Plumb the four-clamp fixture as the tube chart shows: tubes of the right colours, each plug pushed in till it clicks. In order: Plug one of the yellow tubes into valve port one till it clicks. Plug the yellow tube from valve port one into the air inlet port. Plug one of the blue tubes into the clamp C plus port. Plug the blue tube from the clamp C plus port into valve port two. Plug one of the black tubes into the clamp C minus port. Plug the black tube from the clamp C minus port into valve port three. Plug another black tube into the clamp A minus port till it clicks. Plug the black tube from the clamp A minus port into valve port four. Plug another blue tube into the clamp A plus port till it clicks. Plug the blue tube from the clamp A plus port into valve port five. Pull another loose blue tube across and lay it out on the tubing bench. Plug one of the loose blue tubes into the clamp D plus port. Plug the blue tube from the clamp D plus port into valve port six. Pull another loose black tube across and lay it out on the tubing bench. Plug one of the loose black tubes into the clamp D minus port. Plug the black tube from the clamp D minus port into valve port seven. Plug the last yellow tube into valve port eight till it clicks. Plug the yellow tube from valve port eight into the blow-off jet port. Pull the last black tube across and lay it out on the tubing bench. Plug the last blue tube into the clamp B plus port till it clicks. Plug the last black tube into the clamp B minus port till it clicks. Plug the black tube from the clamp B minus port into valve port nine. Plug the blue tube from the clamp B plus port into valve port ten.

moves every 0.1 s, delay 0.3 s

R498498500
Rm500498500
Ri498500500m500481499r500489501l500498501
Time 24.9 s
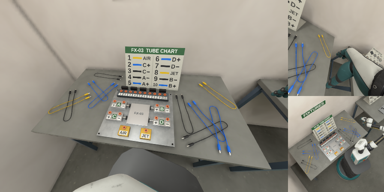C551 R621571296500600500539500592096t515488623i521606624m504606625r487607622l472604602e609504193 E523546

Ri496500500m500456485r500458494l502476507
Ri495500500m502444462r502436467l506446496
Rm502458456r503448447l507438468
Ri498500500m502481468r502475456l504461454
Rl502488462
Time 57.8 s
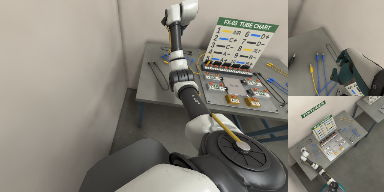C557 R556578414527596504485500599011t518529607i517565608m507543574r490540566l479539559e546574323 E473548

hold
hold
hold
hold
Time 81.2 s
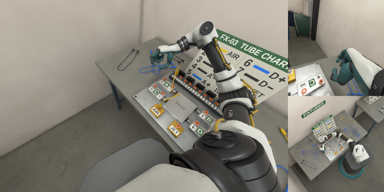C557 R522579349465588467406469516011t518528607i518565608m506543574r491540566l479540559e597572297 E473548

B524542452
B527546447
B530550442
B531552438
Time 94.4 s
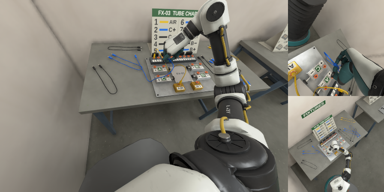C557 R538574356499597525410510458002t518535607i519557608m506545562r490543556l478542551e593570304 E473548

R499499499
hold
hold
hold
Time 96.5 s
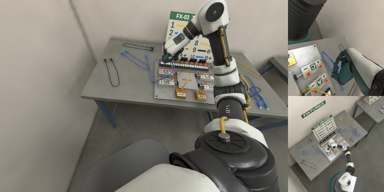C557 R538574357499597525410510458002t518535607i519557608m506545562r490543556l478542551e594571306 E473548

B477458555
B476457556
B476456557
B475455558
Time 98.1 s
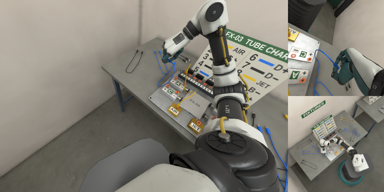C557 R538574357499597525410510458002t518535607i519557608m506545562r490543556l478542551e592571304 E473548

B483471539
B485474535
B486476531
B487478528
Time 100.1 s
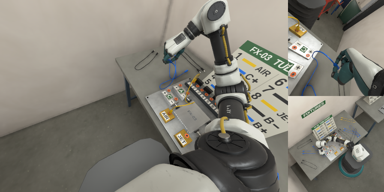C557 R539574354499598518409507459002t518535607i519557608m506545562r490543556l478542551e595569304 E473548

R508509480473510498500
R507510482472510497500
R505512484472510497500
R504513486473511497500
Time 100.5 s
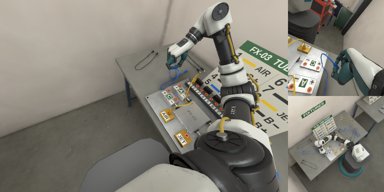C557 R543577343499599483405494469002t518535607i519557608m506545562r490543556l478542551e598567301 E473548

R504514488474511497500
R503514490473511497500
R502514491473512496500
R500515492475513496500
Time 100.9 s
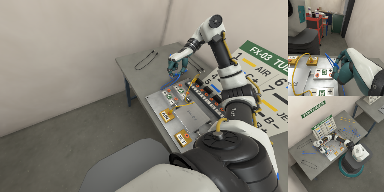C557 R546582335497582443401489490002t518535607i519557608m506545562r490543556l478542551e600570297 E473548

R498517494479511496500
R497520496483509496500
R496521498490506497500
R496520500495504498500
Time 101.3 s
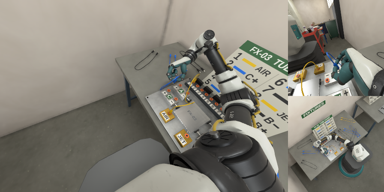C557 R546588331488556418401494510002t518535607i519557608m506545562r490543556l478542551e601574295 E473548

R496514500
R498507499499501499500
hold
R500499499
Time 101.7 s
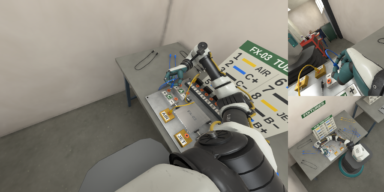C557 R544595331483545412402499518002t518535607i519557608m506545562r490543556l478542551e599578294 E473548

hold
hold
hold
hold
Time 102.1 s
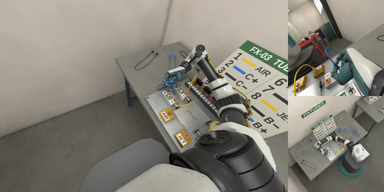C557 R544598331483544412402500519002t518535607i519557608m506545562r490543556l478542551e599579294 E473548

hold
hold
R499499498501500500500
R499501499502500500500
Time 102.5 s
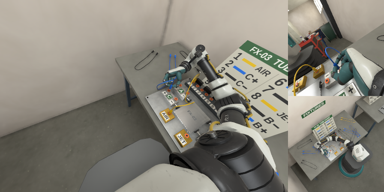C557 R544598331483545412402500519002t518535607i519557608m506545562r490543556l478542551e598580294 E473548

R500503500503500500500
R500504501503500500500
R499503500502500500500
R499503499
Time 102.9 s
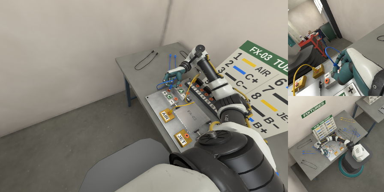C557 R544598331483546413402500519002t518535607i519557608m506545562r490543556l478542551e599579294 E473548

R499502498501500500500
hold
R500499499
R501500499
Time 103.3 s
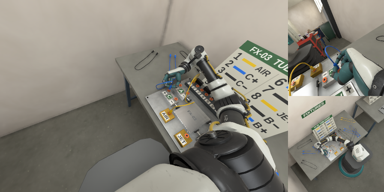C557 R544600332483548414402499519002t518535607i519557608m506545562r490543556l478542551e598580293 E473548

R500500499
R499500499i501491494
R499500499t501510495i501490493
R500501498t501512494i501488492
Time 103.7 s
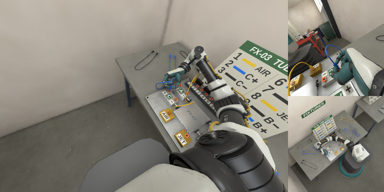C557 R544601332483548414402499519002t519535607i519557608m506545562r490543556l478542551e598581293 E473548

R500502498t501513493i502487492
R500502498t501515492i501486491
R498501498t501517491i497486491
R499498499
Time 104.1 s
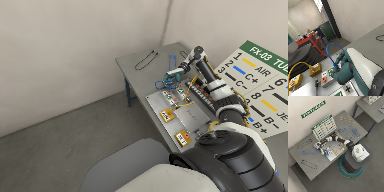C557 R544601332483548414402499519002t519534607i521557608m506545562r490543556l478542551e598581294 E473548

hold
R501498499
hold
hold
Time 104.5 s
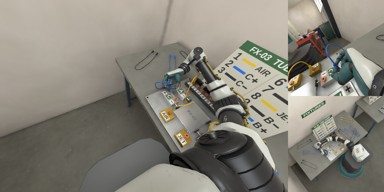C557 R544602332483548414402499519002t519534607i518557608m506545562r490543556l478542551e598581294 E473548

hold
R500500499
R500502499t503521486i505480485l500499500
R501504499t503522485i505479484
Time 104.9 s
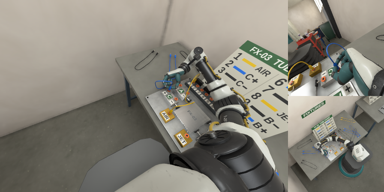C557 R544602332483548414402499519002t519535607i518557608m506545562r490543556l478542551e598581293 E473548

R501506499t502523485
R501507499
R501507499
R502507499
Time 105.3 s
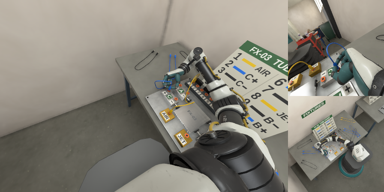C557 R544603332483548414402499519001t520535607i518557608m506545562r490543555l478542551e597582294 E473548

Rt498521486
hold
R501505498
hold
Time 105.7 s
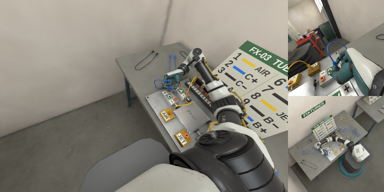C557 R544604333483549414402498519000t524536606i519557608m506545562r489544555l477542551e597583294 E473548

hold
R501507499
R501508499
hold
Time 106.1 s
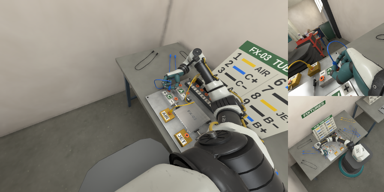C557 R544604333482549414402498519000t524536606i519557608m506545562r489544555l477542551e597583294 E473548

hold
hold
R501505498
hold
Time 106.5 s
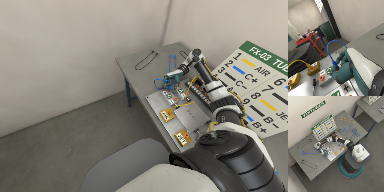C557 R544605333482549415402498519000t525536606i519557608m506545562r489544555l477542551e596583294 E473548

R501503498t498514492i503485491
R500499499500500500500t500504498i501496498
R499496499t501498500i500501500
Rt501496500i500503499
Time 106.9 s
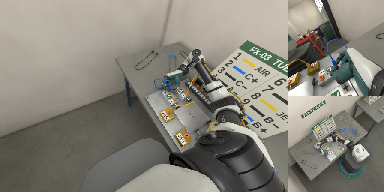C557 R544605332482549414402498519000t524536606i519557608m506545562r489544555l477542551e596583294 E473548

R499496498502500499500t501497501
R499492497508500498500i500502500
R500489498513500497500t501499499
R500488498516500496500t500500499
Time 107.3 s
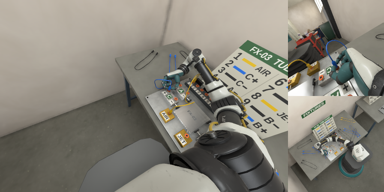C557 R544605332482549415402498519004t525533606i519559608m506545562r489544555l477542551e596583293 E473548

R500488498516501496500t498501499i499502500m500499502r500499502l500500501
R500488498516501496500t495501500m500498507r500499504l501498503
R500489498516500497500t494500501m500498507r501496505l501497504
R500489497516500497500t495500501m500499507r500499505l501499504
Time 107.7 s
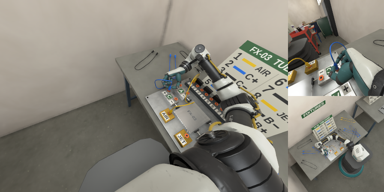C557 R544601332485566427402499519006t525532606i518561608m506545563r490543556l477542551e604572291 E473548

R499490498514500497500t497499500m500500505r500500502l501500502
R499493498509500498500t498500500m500500502r500500502l501500502
R499497499m500500502r500500502
Rt499500500m500500502l500500502
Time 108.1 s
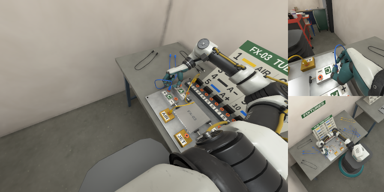C557 R544598332489580441402500519005t519532607i518563608m506543570r490541561l478539555e610556289 E473548

R500499500500501500500r500500502l500500502
R500498499r500500502
Rm500501501r500500502l500500502
Rr500500502
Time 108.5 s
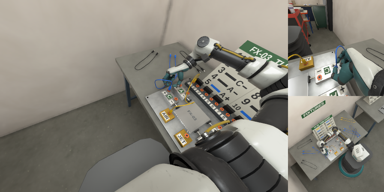C557 R544598333489583445402500519006t518532606i518563608m506543573r490541563l478539557e611544289 E473548

Rr500499501
Rt500504500i501495500l501500500
R498498498
Rt500504500i501495500
R498499498i501495500
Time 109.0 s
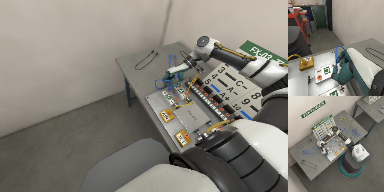C557 R544598333489583445402500519006t518532606i518563608m506544574r490541566l478539560e611542289 E473548

Ri500495500
Rt500501500i500495500
Rt499496500i500495499
Rt500496500i501495499
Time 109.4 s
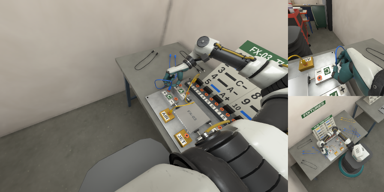C557 R544598333489583445402500519000t518537606i519556608m506544574r490540566l479539559e611543289 E473548

Ri501495498
R500500499t500499500i500499499
R500501499t500509496i501493495m500500498r500500499l500500499
R501501499t501518491i503486489m500500497r500500497l500500497
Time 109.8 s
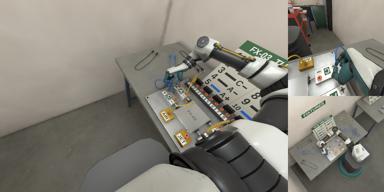C557 R544598333489583445402500519000t518533606i519551608m506544574r490540566l479539559e611543289 E473548

R501502498t503523487i504481485m500500497
R500504498t502520489i502484488m500500497r500500497
R499505499t501517491i502486490m500500497r500500497l501501498
R499506499t501517492i503485490m500500497l501501498
